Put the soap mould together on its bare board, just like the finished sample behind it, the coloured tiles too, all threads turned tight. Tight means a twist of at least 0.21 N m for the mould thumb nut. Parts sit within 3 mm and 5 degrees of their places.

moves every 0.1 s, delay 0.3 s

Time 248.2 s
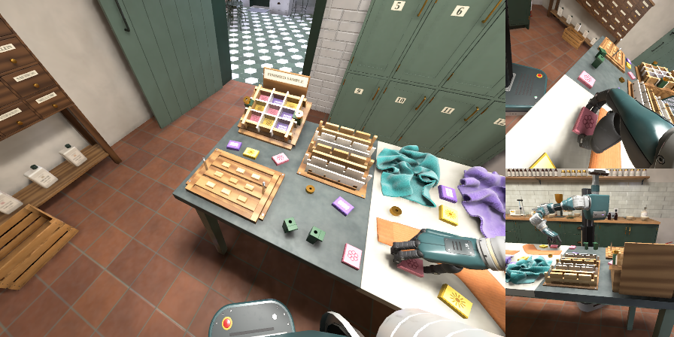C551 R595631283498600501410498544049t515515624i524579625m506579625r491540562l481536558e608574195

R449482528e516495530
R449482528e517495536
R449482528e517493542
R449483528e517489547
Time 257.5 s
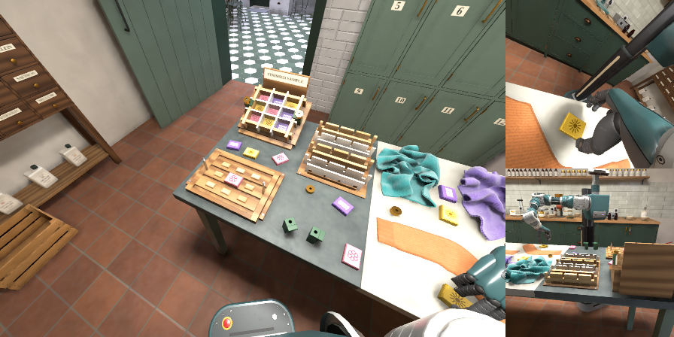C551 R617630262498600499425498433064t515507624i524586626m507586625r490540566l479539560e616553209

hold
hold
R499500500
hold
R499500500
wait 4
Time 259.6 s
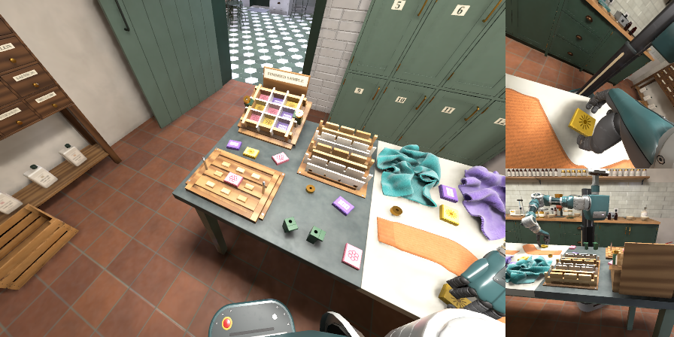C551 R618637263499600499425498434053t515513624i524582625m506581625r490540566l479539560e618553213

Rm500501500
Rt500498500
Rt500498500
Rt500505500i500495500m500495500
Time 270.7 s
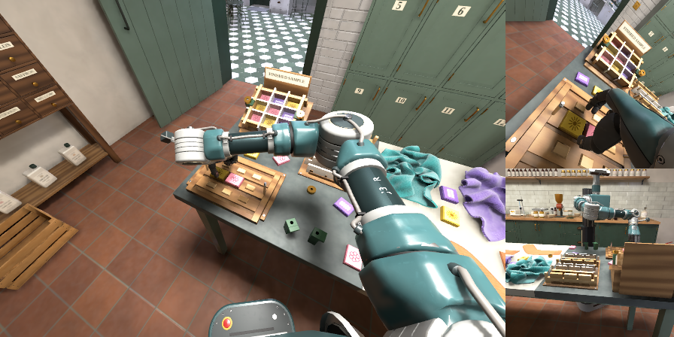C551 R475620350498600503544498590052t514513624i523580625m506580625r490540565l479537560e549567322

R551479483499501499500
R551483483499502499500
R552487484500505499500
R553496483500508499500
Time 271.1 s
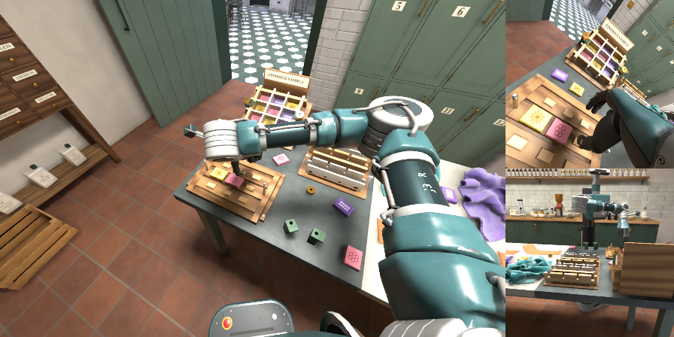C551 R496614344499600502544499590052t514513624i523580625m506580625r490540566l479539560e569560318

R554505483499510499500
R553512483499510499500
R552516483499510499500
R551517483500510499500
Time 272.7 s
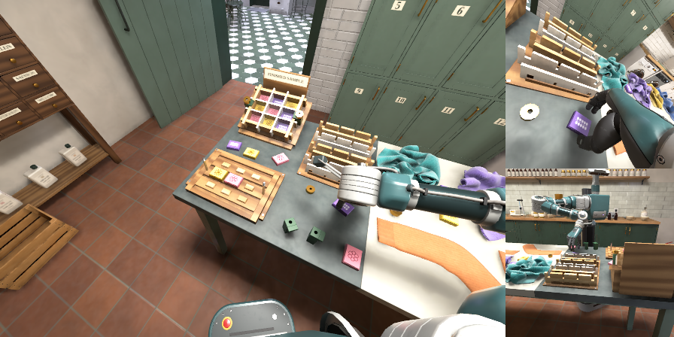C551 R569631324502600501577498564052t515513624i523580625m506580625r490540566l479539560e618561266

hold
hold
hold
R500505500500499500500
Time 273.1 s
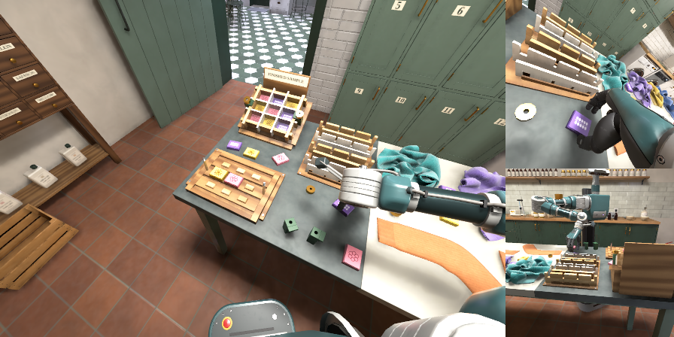C551 R569632324501600501577498563052t515513624i523580625m506580625r490540566l479539560e618561266

R500510500
R500514500
R500514500
R499511499
R499507498
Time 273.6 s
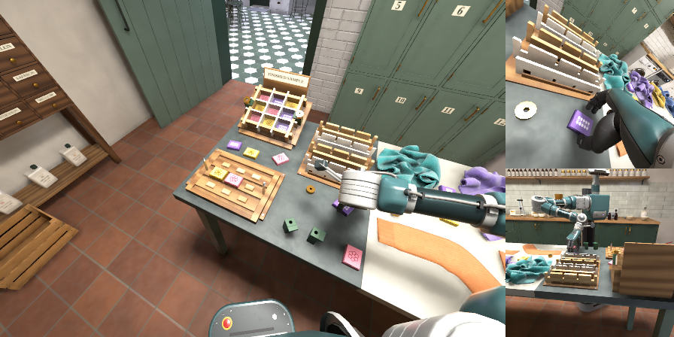C551 R569635324501600501577498564052t515513624i523580625m506580625r490540566l479539560e617562266

R499503499
hold
hold
hold
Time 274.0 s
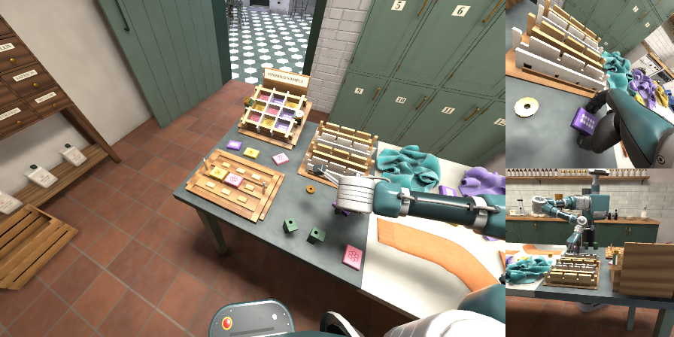C551 R569639324501600501577498564052t515513624i523580625m506580625r490540566l479539560e617563267

R499500499t500505500i500495500m500495500
hold
Rt500505500
Rt500505500i500495500m500496500
Rt500504500
Rt500505500
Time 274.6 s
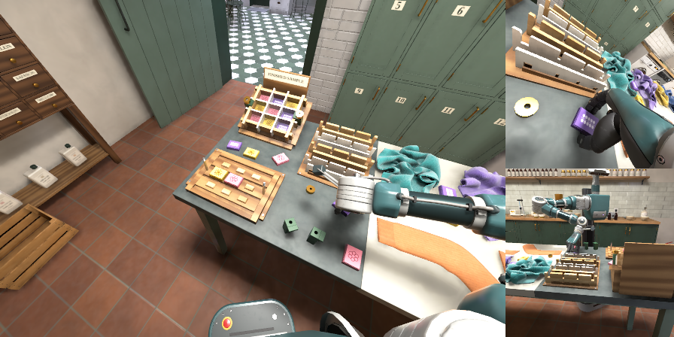C551 R569639324501600501577498564044t515516624i523576625m506575625r490540566l479539560e617563268

Ri500499500
Rt501511498i500496499m500496499r500500498l500500498
Rt501519496i499492498m500492498r500500497
Rt501518496l502498499
Rt501516497l502498499
Rl502498499
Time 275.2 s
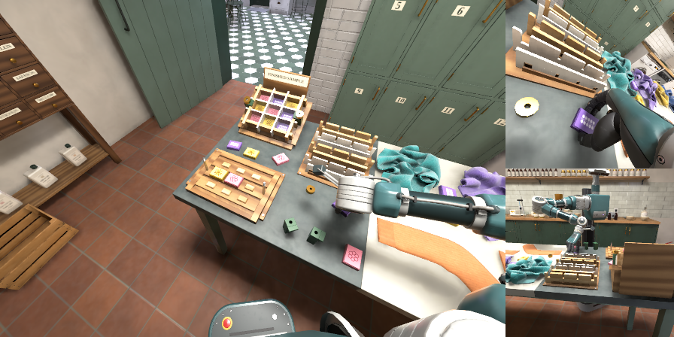C551 R569639324501600501577499564037t515520624i523572625m506572625r490540563l479538558e617563267

Rl501498500
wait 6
R496489500
R490478501
R476471504
R462471507
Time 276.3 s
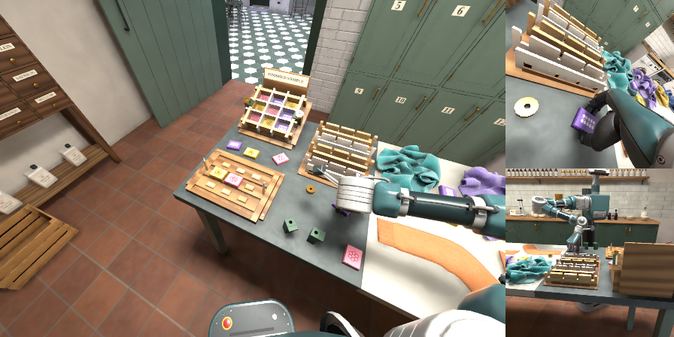C551 R569639324501600501577499564037t515520624i523572625m506572625r490540563l480536558e617563267

R452472510
R447473511501499499500e471494553
R445474510501497499500
R445475510500494500500e462486549
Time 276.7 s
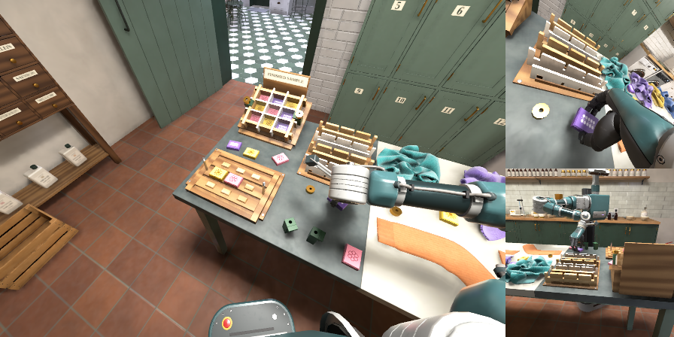C551 R556626327501600501577498564037t515520624i523572625m506572625r490540563l480536558e611562280

R444477510500491501500e460474542
R444478510500488500500e458462538
R443481510500487500500e454462533
R443484511500487500500e453464527
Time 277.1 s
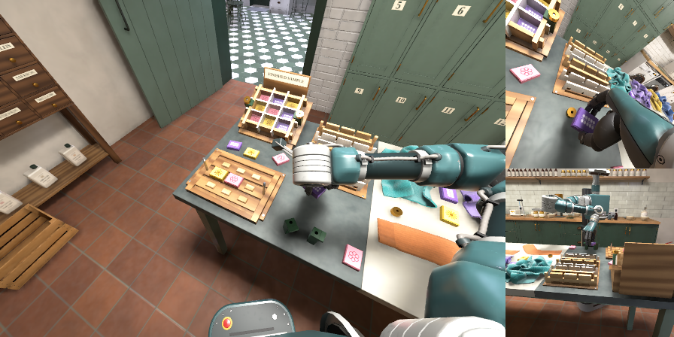C551 R534617331501600502572498570037t515520624i523572625m506572625r490540563l480536558e596556300

R442492511500486500500e453476524
R442500511500486500500e454491522
R448510509500488501500e460505519
R459518507500490501500e467511514
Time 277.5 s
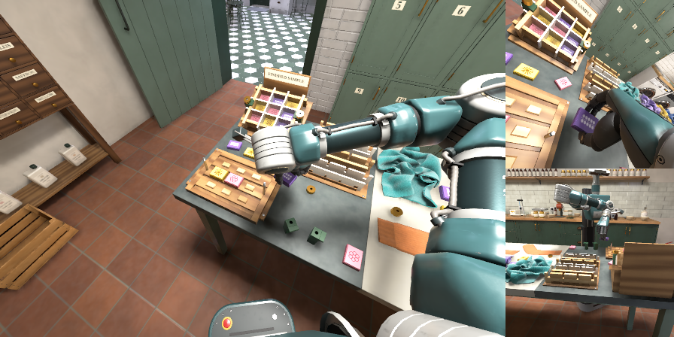C551 R511610335502600502557497582037t515520624i523572625m506572625r490540563l480536558e576542313

R475528504501494501500e478517510
R489536501501497500500e486522507
R497534499e494520505
R499526499
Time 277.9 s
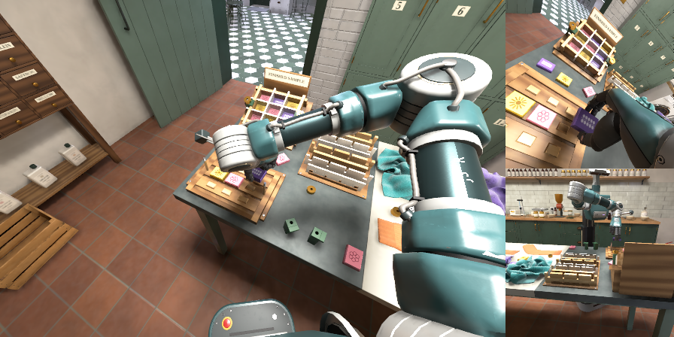C551 R495615338501600502546498589037t515520624i523572625m506572625r490540563l480536558e562545319

R499514499
hold
R500500499
R500500499
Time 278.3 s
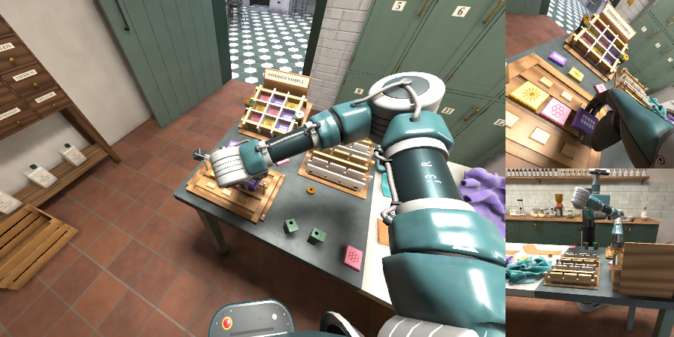C551 R493629338501600502545497589037t515520624i523572625m506572625r490540563l480536558e559553320

hold
R499500499
hold
hold
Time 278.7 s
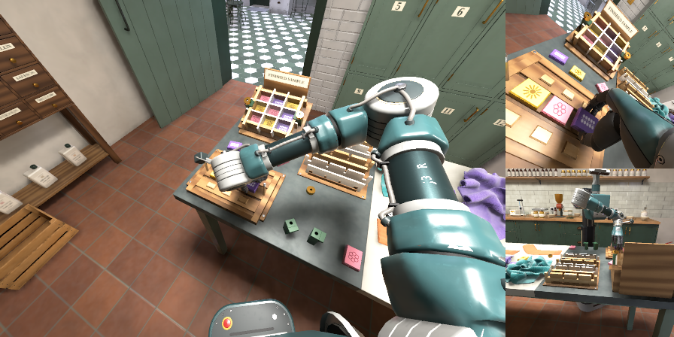C551 R494630338501600503545497589037t515520624i523572625m506572625r490540563l480536558e559553320

hold
R499502499499499500500
R499505500498499499500
R500507500
R499507500
R499507499
R499507498
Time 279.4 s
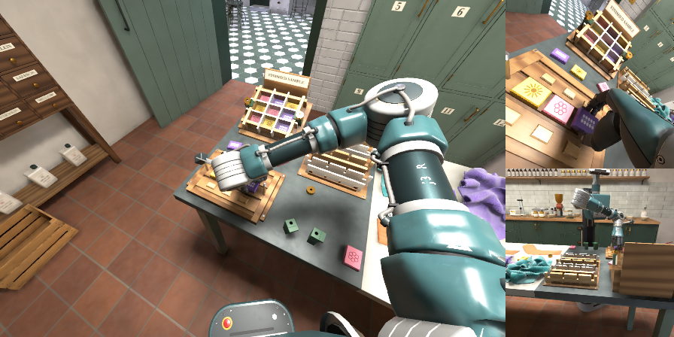C551 R494631339502600501544499590037t515520624i523572625m506572625r490540563l480536558e559554321

R499506498
R499504499
hold
hold
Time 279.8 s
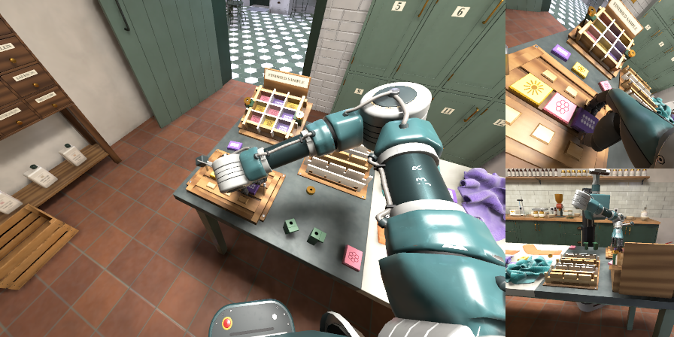C551 R494634338502600501544499590037t515520624i523572625m506572625r490540563l480536558e559556321

Rt501508499i500496499m500496499
Rt501500500i500499500m500499500
R500500499t500499500i500501500m500501500
Rt500498500i500502500m500502500
R499499499t500498500i500502500m500502500
R499497499t500497500i500503500m500503500
R499488499t500491500i500508500m500508500r500500501l499501500
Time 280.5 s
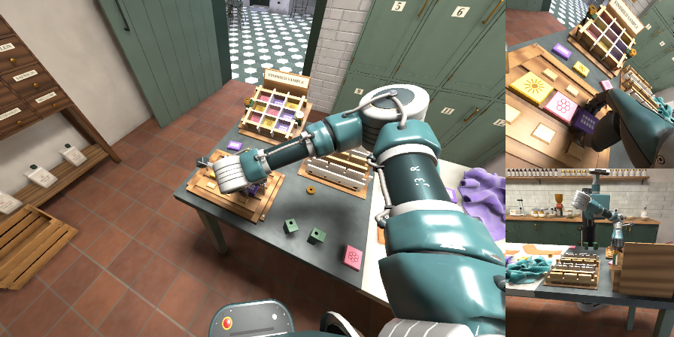C551 R494635339501600501544499590041t515518624i524574625m506574625r490540563l480536558e559556321

R499477499500499500500t500490500i500511500m500511500r500500502l499502501e504483498
R501468501500496500500l499503501
R503466504500491500500r500500502l500502501
R507468508500483500500
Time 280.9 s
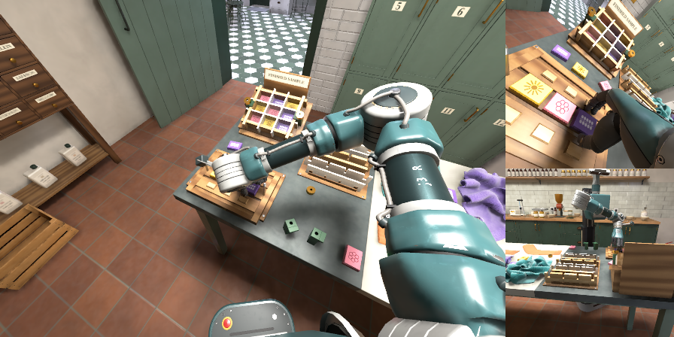C551 R494630338501600501544499590055t515511624i524581625m506581625r490540564l479536558e559553320

R510473511500475500500l500501500
R512478514500469500500
R513483516499466501500e547491474
R514491516499465501500e544498473
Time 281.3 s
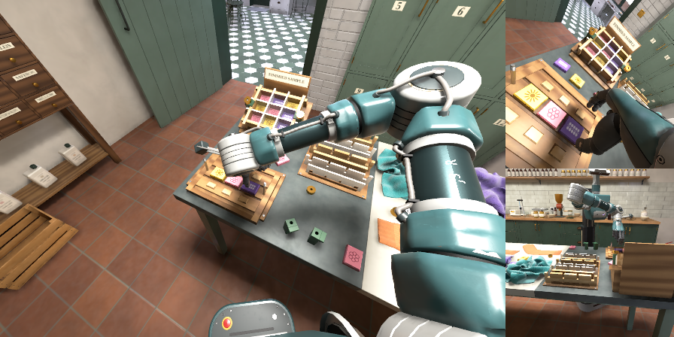C551 R496617342502600501523498597064t515507624i524586625m506586625r490540566l479538559e570544316

R514498516500465501500e539503474
R514505516500465501500e535507476
R514508516500465501500e526506480
R513510515499466501500e519504485
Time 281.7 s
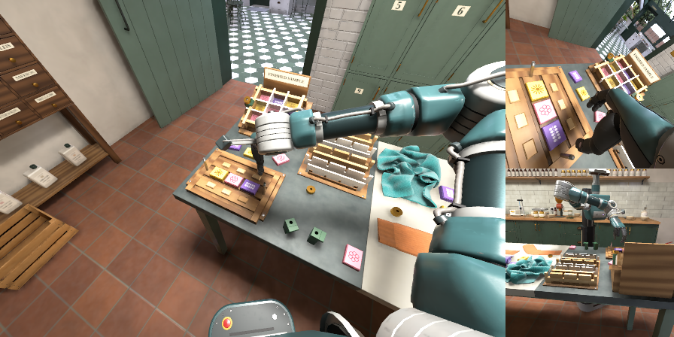C551 R502612349501600501475499597064t515507624i524586625m506586625r490540566l479539559e587542306

R512510514499468501500
R512509514500470501500
R512509513500471501500
R511509514500471501500e503523501
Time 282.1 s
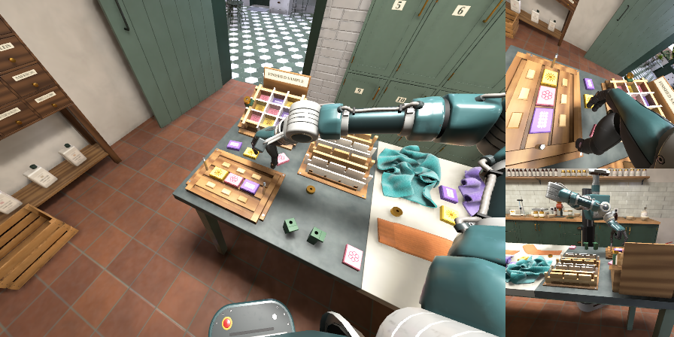C551 R507616355500600501434499575064t515507624i524586625m506586625r490540566l479539559e594544300

R511509514500470501500e501539504
R512511514500468501500e497541507
R514511514500466501500
R513511515500464501500
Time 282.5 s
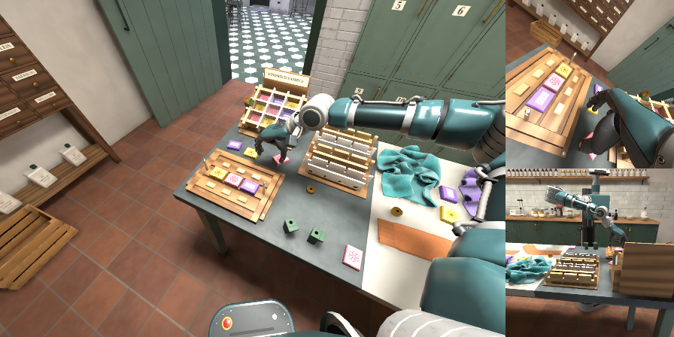C551 R513620362499600500408499538064t515507624i524586625m506586625r490540566l479539559e596552300

R512511516500464501500
R512512516500465501500
R511511514501469500500
R510510511501474500500
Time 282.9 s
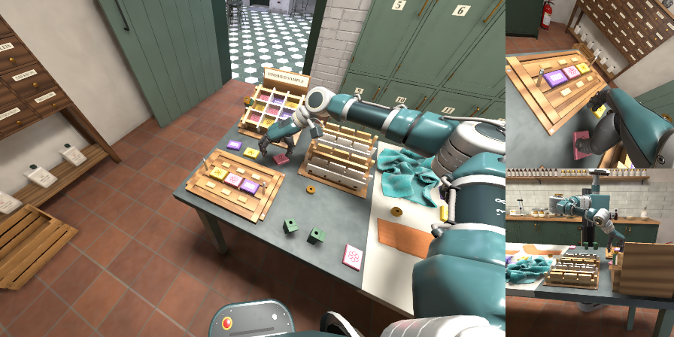C551 R518625369498600499400498491064t515507624i524586625m506586625r490540566l479539559e589563306

R508510508501481499500e472506515
R505511505500487499500e477504511
R502508502
R500504500500498500500
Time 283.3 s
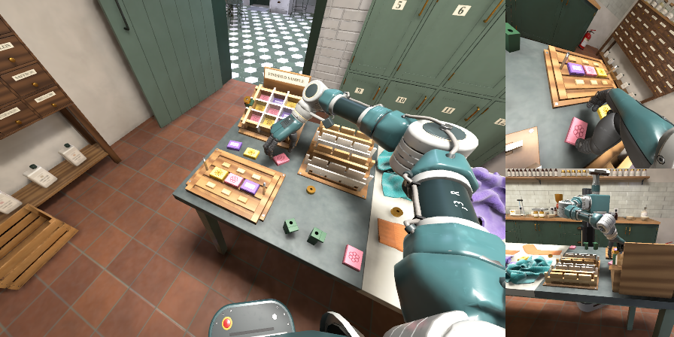C551 R522629373497600499408497461064t515507624i524586625m506586625r490540566l479539559e577568313

hold
hold
hold
hold
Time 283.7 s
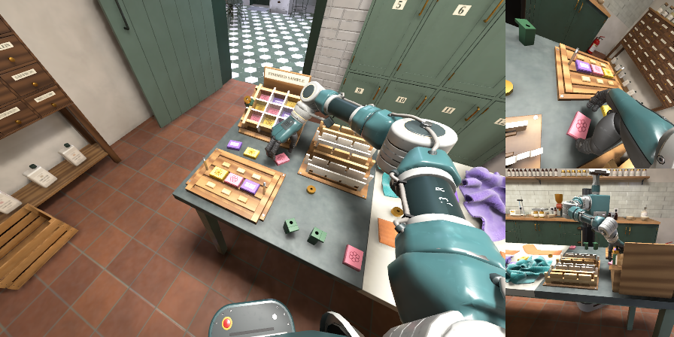C551 R523631374498600499411497455064t515507624i524586625m506586625r490540566l479539559e574569314

hold
R499500499500499500500
hold
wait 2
R500503499
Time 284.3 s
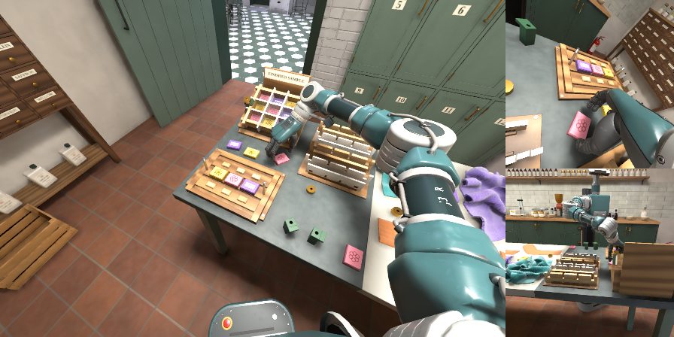C551 R523631374498600499411497455064t515507624i524586625m506586625r490540566l479539559e573569315

R501508500
R500513500
R499514500
R499512499
R500507499
